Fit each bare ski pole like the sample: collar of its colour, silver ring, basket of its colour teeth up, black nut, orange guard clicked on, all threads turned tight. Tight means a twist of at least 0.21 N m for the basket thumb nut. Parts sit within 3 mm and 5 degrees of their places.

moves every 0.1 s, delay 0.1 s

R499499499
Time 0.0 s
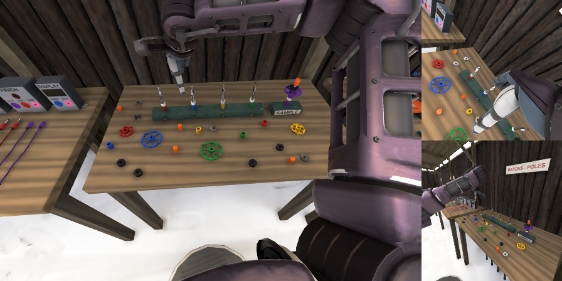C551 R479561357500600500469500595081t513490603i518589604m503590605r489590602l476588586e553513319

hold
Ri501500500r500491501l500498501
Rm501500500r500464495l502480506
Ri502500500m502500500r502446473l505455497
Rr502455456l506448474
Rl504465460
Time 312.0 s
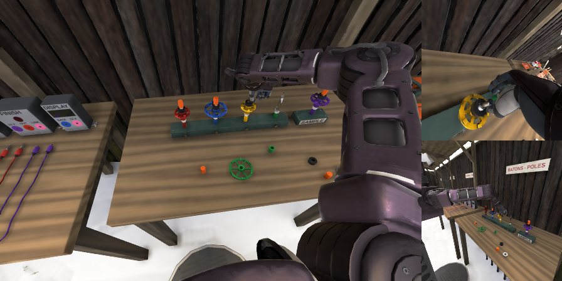C551 R544601385501600504576497565022t510532598i520566605m505567607r492534554l482533549e569536320

R477502492497498502500t511454502m500499499
R472502491496487502500t511450500e497497501
R474502492497467502500t513446500m500499499e513496493
R478501493498452501500t516444501
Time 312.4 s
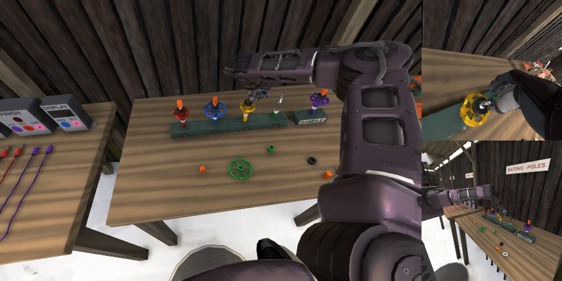C551 R541601384501600502573498569015t508538599i520566606m505566606r492534555l482533550e567536320

R481501491498446501500
R483502490498445501500t521445500
R485503489499448501500t525448499
R496506496500452500500t514485497
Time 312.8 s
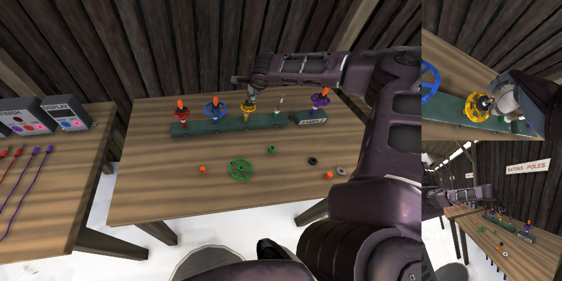C551 R537600383500600499510501600045t509509606i520566606m505566605r492534555l482533550e580536313

R503503501499456501500t494517502
R504501502500458502500t489524503
R501499501501458501500t490520502e501521502
R498498500501455500500
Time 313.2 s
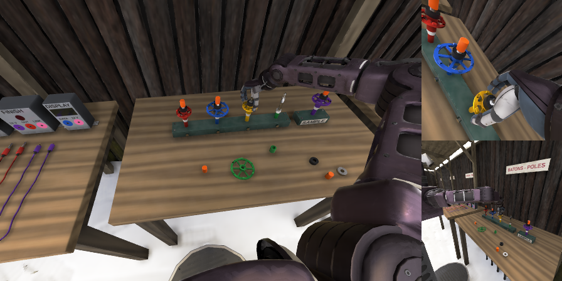C551 R538602383501600498455502589056t520498604i520566606m505566605r492534555l482533550e586540310

R498499498500458501500
R498499498501474501500e490515506
R499499499501491501500
hold
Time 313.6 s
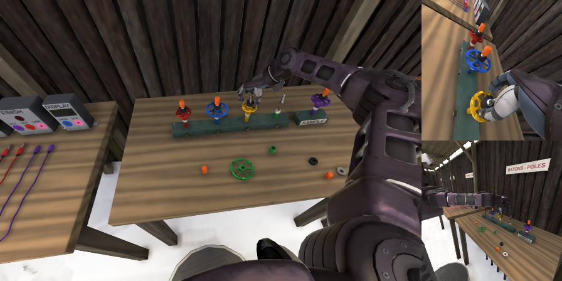C551 R538602383500600499412500548041t513512605i520566606m505566605r492534555l482533550e583548313

hold
R503500499500500499500t500504500i500495500m500495500
R506500500
R505500500t500504500i500494500m500495500
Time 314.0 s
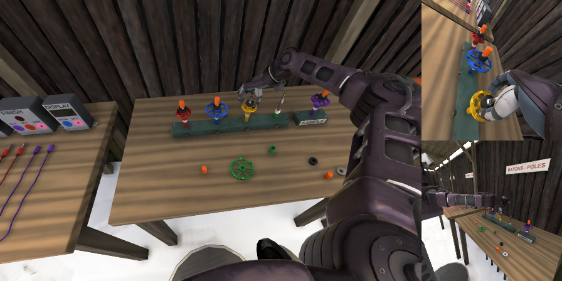C551 R538602383499600499412500547041t513513605i520566606m505566605r492534555l482533550e583549313

Rt500505500i500494500m500495500
Rt500505500i500494500m500495500
Rt500506500i500496500m500495500
Rt499506500i499500500
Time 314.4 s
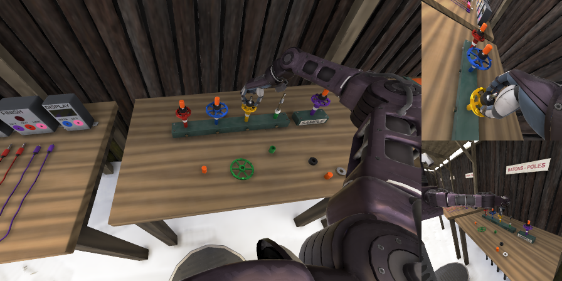C551 R540602383500600499412500547028t513519605i521559606m505559606r492534555l482533550e583549313

Rt500502499i499497499m500499499
Rt501513497i499492498m500494498r500500499l500500499
Rt502523492i498485496m499488495r500500497l500500498
Rt503529488i498482494m499485493
Rm499486494l501500498
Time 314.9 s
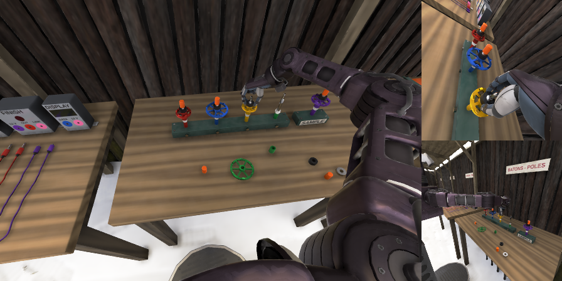C551 R540602383500600499412500547023t513522605i520557606m505557605r492534554l482533549e583549313

Rt503529488i498482494m500486494r500500498l501501498
Rr500500498
Rr500500498l500500498
hold
Rr500500498l500500498
R499499499500502500500
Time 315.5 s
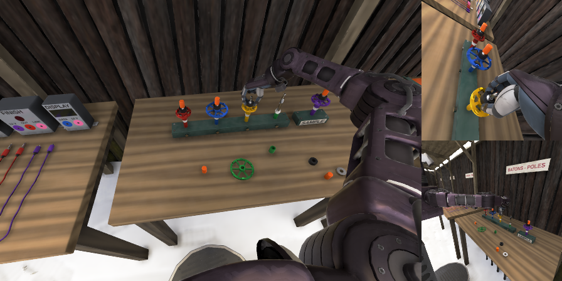C551 R540602383500600499412500547021t513523604i522556605m505556605r492534550l482534545e583549313

R499499499500510500500
R500499499500520500500r500501498l500501499
R500499499500526500500
R500499499500527500500
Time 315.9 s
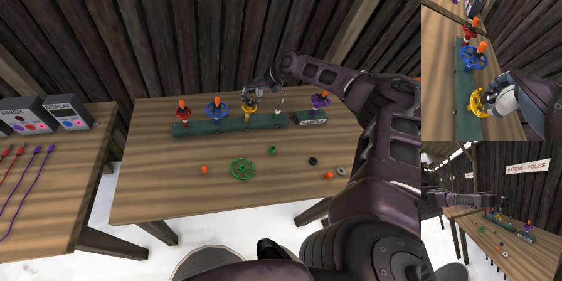C551 R540602384500600499419501559021t511523604i522556605m505556605r492534549l482534544e585548312

R499499499501527500500t507525490i496485495m500488495r499501499l500501499
R499499499500527500500t509521493i496488496m500490496
R500499499500527500500t511524491i496487495m499488495
R500499499500528500500t513527489i496486495m498487494r500501500e499494501
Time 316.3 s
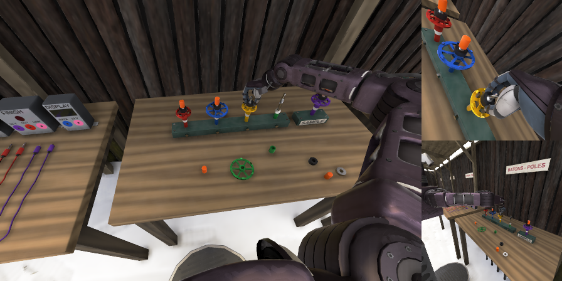C551 R540602383500600499451500587019t506524604i522554605m506555605r491535547l482536543e588546309

R500498499500528500500t515528488i496485495m498486494
R500498499500527500500t517528489
R499498499500521500500t519527488i495484494
R498498499500514500500
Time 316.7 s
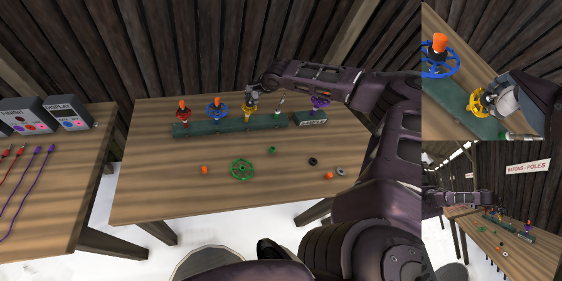C551 R541603383500600500486500599014t505527603i521555605m504550603r492536547l482536543e587544309

R495498498500510500500t517525489i496481493m501494498
R494498498500509500500
R494498498500509500500
R494498498500510500500t518525489
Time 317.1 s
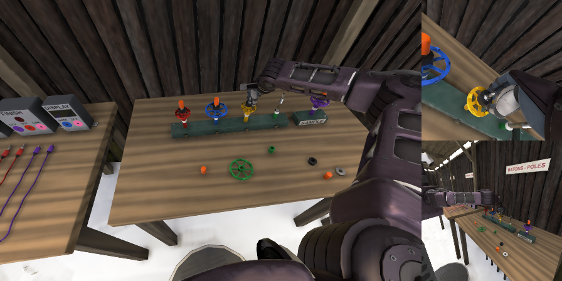C551 R541603384500600500500500600012t506527603i519555605m505549603r492536547l482536543e585545310

R493498498500516500500e491497507
R491498498500522501500t508526489i499482494m499492497e486494510
R490498499500526501500e483495512
R490497500499527501500t508524489
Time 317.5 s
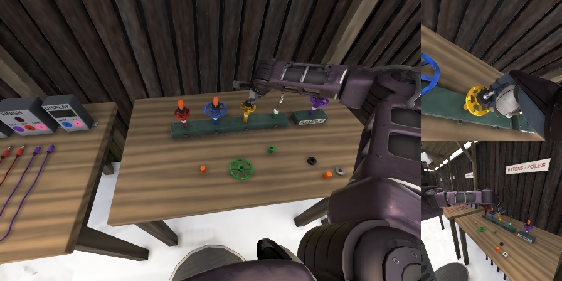C551 R541602383500600500526500597004t506532602i518554605m505543601r492536547l482536543e582542313

R491498500499526501500i499482494m500495498e480494513
R491498499500526500500e476489514
R491498499500526500500e473484514
R491498499499525501500e474486512
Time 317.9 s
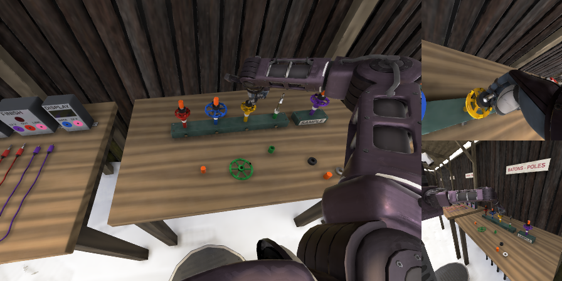C551 R541602383500600501561499579000t503540599i520551605m505544603r492536547l482536543e574540318

R491498499499515501500t512513494e482491508
Rt511512496i497483494m499489495
R492500499500500500500
Ri498483493
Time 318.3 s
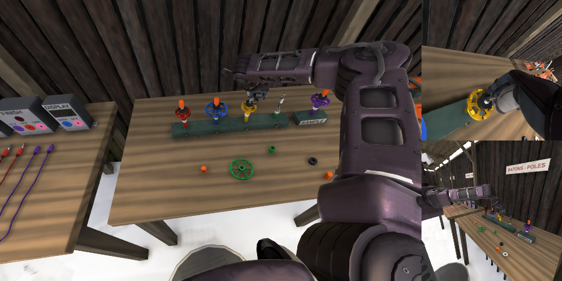C551 R541602383500600500575500567000t502544597i519550606m504548604r492536547l482536543e568536321

R493500498t513512494i498482492m501486493
R498499499500500500500
hold
Rt513513494i501482493
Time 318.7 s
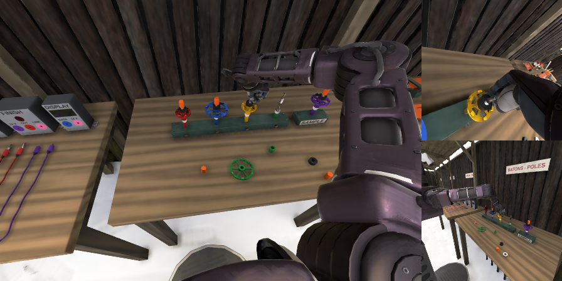C551 R541602384501600502575499566000t501544598i515549605m501547605r492536547l482536543e568536321

hold
R499499498500500500500
hold
hold
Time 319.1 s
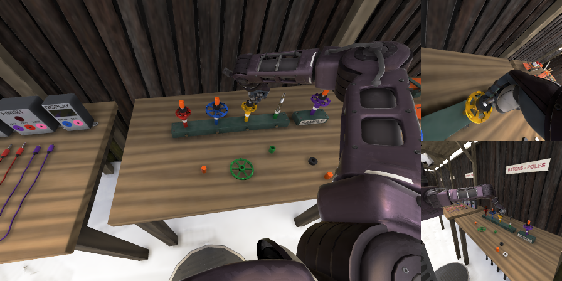C551 R542602384501600502575498566000t503543598i519545605m501547605r492536547l482536543e569536321

Rt512514493m503487493
Rt512513493
Rt511508495i499490495m503490495l500499501
Rt510492502i500503499m504502499r500499503l501498502
Rt508474505i501516500m504516501r500497505l500499504
Rt506469505i500520500m501520501r500499505l501498506
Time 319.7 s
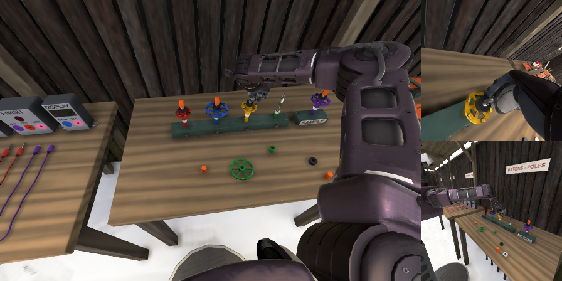C551 R543602384501600502575498566000t505542598i520546604m503548605r492535549l482534544e569537320

Rt508465506i500519501m502517501
Rt510464505i500509500m501508500r500500502
Rt514467504r500500502
Rt516466503l500500501
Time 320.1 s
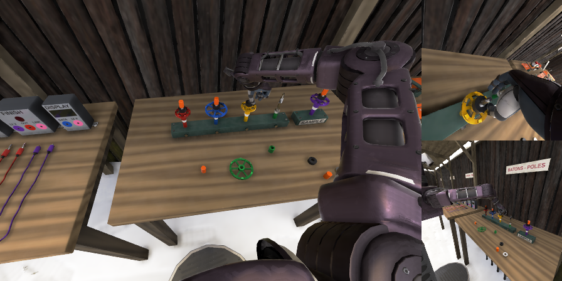C551 R543601384501600502575497566028t505526600i520566605m505567606r492534553l482533549e569536321

R488505498499499501500t518468501r500500502
R487504497498499501500t505497500m501499499e495499502
R490502496498486502500t496513501e505496497
R495500497499466501500t493517502e523497488
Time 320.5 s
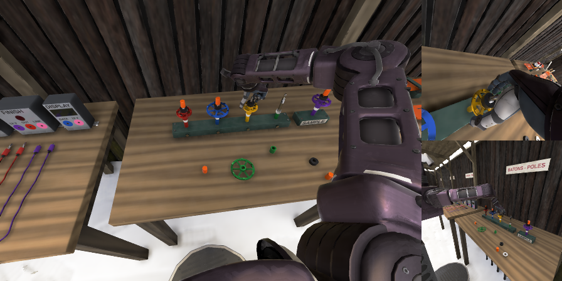C551 R540602383500600501574499567059t521495603i520566605m505566606r492534555l482533550e569536321

R500499497499452500500t495513501e536504481
R500499498500447500500t497507500
R499499499500448501500t498503500
R499499499500450501500
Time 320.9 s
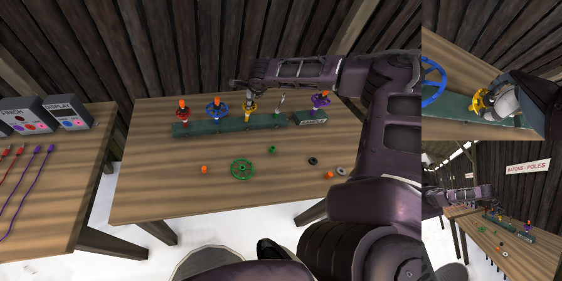C551 R539602383500600499525501597042t514512605i520566605m506566605r492534555l482533550e579537315

R500499499500453500500
R500499499501456500500
R499499500501459501500
R499499500500460500500e500519501
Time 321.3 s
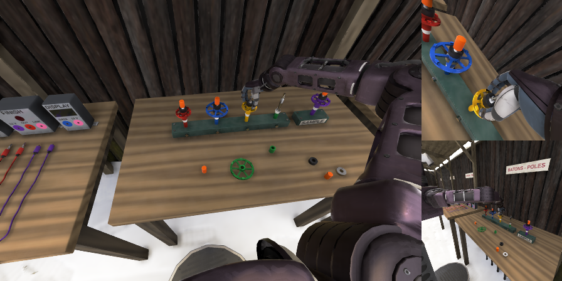C551 R539602383500600499452501588041t513513605i520566605m506566605r492534555l482533550e586540310

R499499500500457500500
R499500498501460501500
R498499498501475501500e491513506
hold
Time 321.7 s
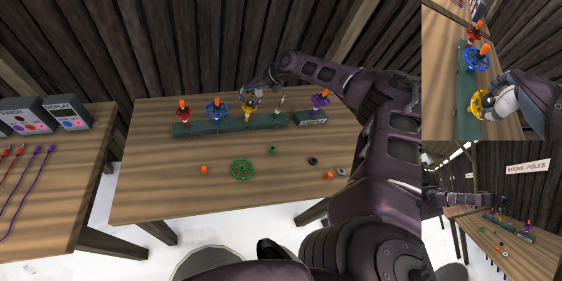C551 R539602383500600499413500550040t513513605i520566605m506566605r492534555l482533550e584547312

hold
hold
R502499500t500505500i500495500m500495500
R504498502
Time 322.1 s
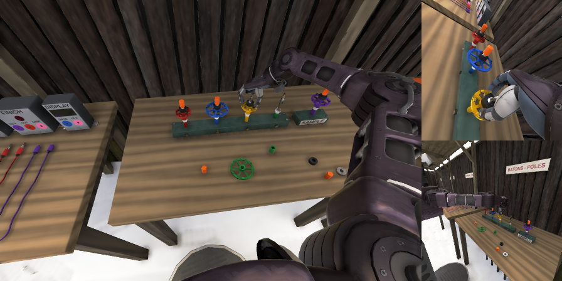C551 R539602383500600499412500547040t513513605i520566605m506566605r492534555l482533550e583548313

Rt500505500
Rt500505500i500496500m500495500
Rt500505499i500496500m500495500
Ri500496500
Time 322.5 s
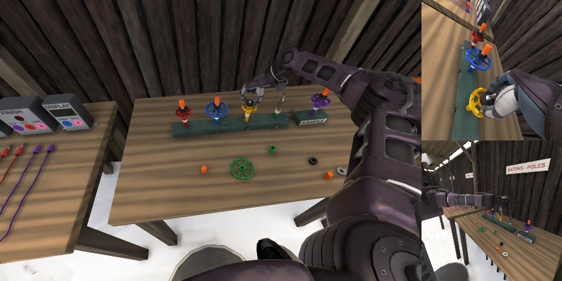C551 R540602384500600499412500547028t513519605i520560605m506559605r492534555l482533550e583548313

Rt500502500i500496500m500495500
Rt500505499i500499500m499498499
Rt501516496i499494498m499493497r500500498l500500498
Rt502527491i498489497m499489495
Rt503529489i498487496m500488495r500500497l501500498
Ri498485496m500487495l501501498
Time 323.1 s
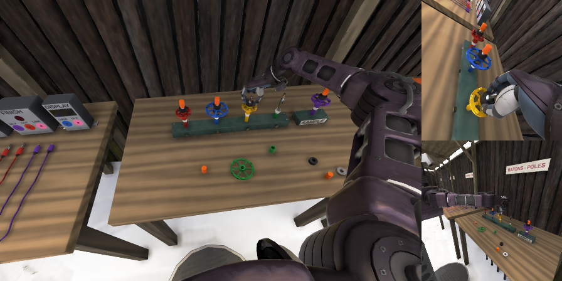C551 R540602384500600499412500547022t513522604i520558605m505556605r492534554l482533549e583548313

R499499499500505500500r500500498
R499499499500515500500r500500498l500500498
R499499499500523500500t502528489r500500498l500500498
R500499499500526500500
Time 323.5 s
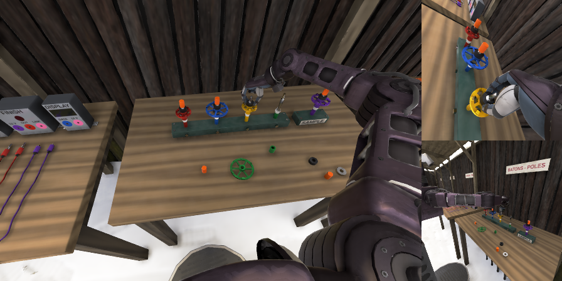C551 R540602384500600499417501555021t512522604i519557605m506556605r492534552l483534547e584548312

R499499499500527500500t506528489r500500498l500500498
R499499500500528500500
R499499500500527500500t510527489m499487494r500501498l500501498
R500499499500527500500
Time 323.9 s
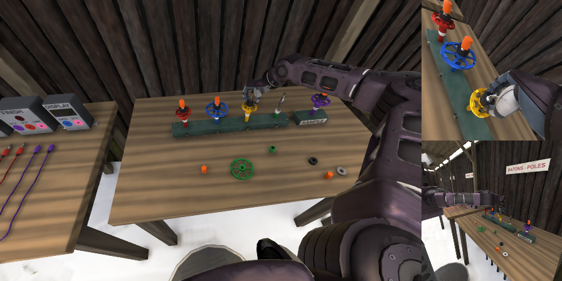C551 R540602384500600499447501585019t506524603i520555605m506555605r492534549l482533544e587545309

R500499499500528500500t514527489i498488496
R500499500500528500500t517527489m499487494r500501499l500501499e496494503
R500498500500525500500
R499498499500518500500t520526489i497487495
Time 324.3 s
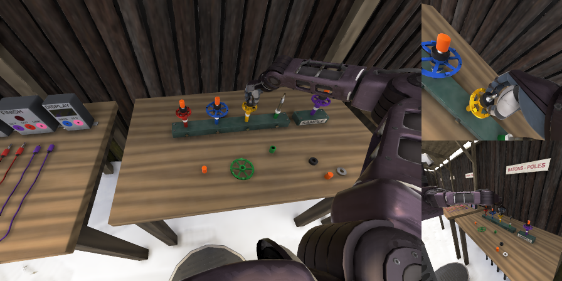C551 R540602384499600499477500597017t503525603i521555605m505554604r492535548l482535543e587543309

R495498498500512500500i498486495m499494498r499501499
R494498498500509500500
R494498498500509500500
R493498499500509500500t517523489i497484494m500497499
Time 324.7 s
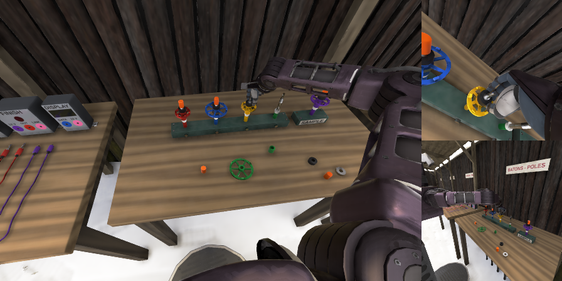C551 R541602384499600500499500600011t507528602i521555605m504547602r491536547l482535543e585543310

R493498499500512500500m501499500
R493498499500519500500t509525490i497484496m500493498
R493498499500521501500
R493497499500516500500
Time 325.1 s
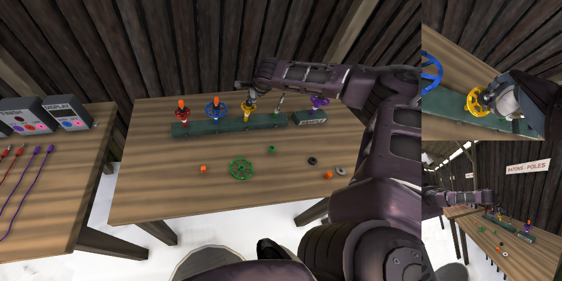C551 R541602384500600500521500598007t504531601i522555605m504546602r491536547l482535543e583543312

R493498499499511500500t512524490i495483494m500491496
R494498499499509500500
R494498499499509501500
R493498499500509501500t514522491i497483494m501491496
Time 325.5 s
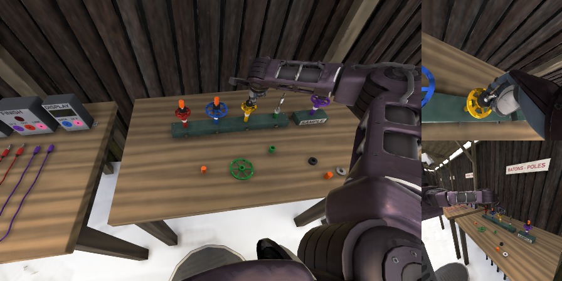C551 R541602383500600500537500593002t501535601i520553605m504545603r491536547l482535543e580543314

R493498499500512500500e487493508
R492499499499518500500e482487510
R491499498499524501500i497484494m499489495e477485512
R491499497499526501500e474484512
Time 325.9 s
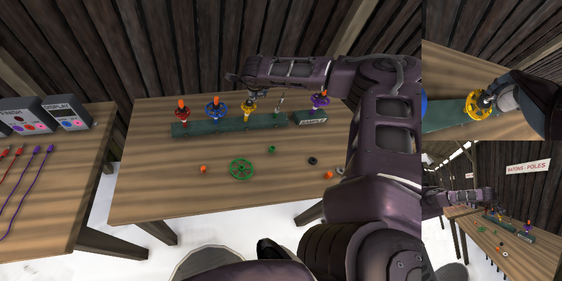C551 R541602384500600500557500583000t503544598i521549605m506546604r491536547l482535543e575540317

R492499497500521500500e477488510
hold
Rt511512494m496486493
Ri495487495
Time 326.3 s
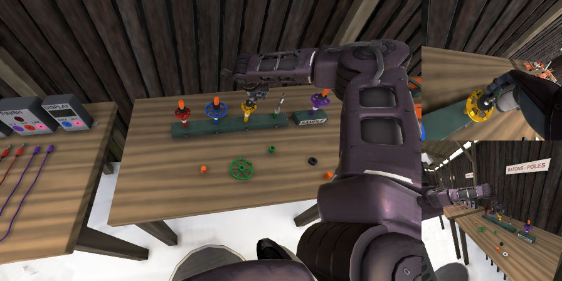C551 R541602384500600501575499567000t503546597i522547605m508547605r491536547l482535543e568536321

hold
R498499498500500500500
R499499498i496486494
Rt513513494m499485492
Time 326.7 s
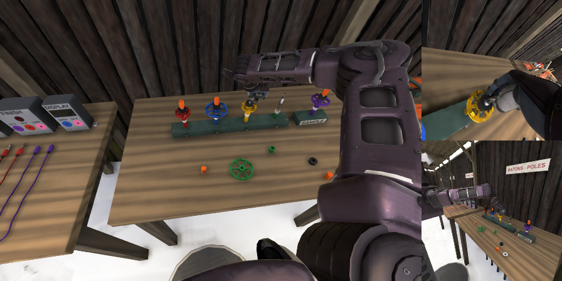C551 R542602384500600502575498566000t502545598i520547605m505547605r491536547l482535543e568536320

hold
R500499499500500500500
Rm501485492
hold
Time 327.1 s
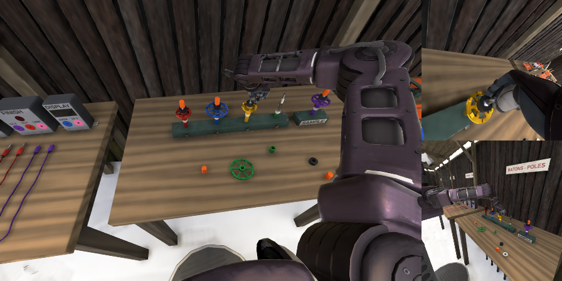C551 R542602384500600503575498566000t502544598i519546605m503547605r491536547l482535543e569536320

Rt513514492
Rm500486492
Rt512510494i498490495m500489494r500500501l500500501
Rt510494501i500502499m500502499r500499503
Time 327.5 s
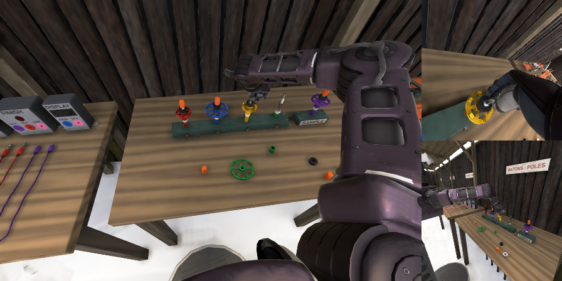C551 R542602384500600503575498567000t503544598i519545605m507546605r491536547l482535543e569536320

R498499498t507475505i501516501m499515502r500498507l501498504
Rt506468505i502520501m501521501r500499505l501498506
Rt507464505i501519501
Rt509462505i500509500r500500502
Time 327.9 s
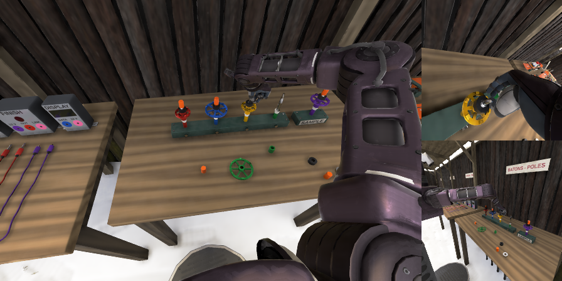C551 R543602384501600503575498566012t507537598i520560605m506561607r491534553l482533547e569536320

Rt511461505m500503500
Rt514463504r500500502l500500501
R489504498t518468502m500499499
R487502497498500501500t503498501r500500501e493498503
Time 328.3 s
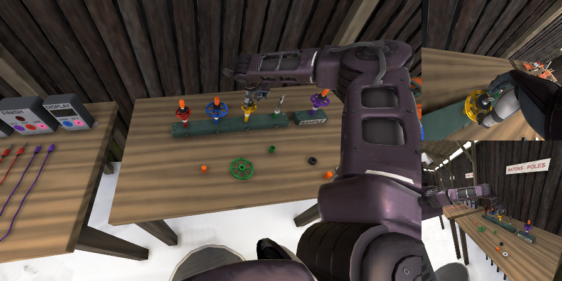C551 R542601384500600502575498567050t514504603i520566605m506567607r491534554l482533549e569536321

R488500495498488501500t495514502e501495499
R493498496499468501500t493518502e519495490
R498498497500453500500t495513501e535503482
R500499498500447500500t498507500
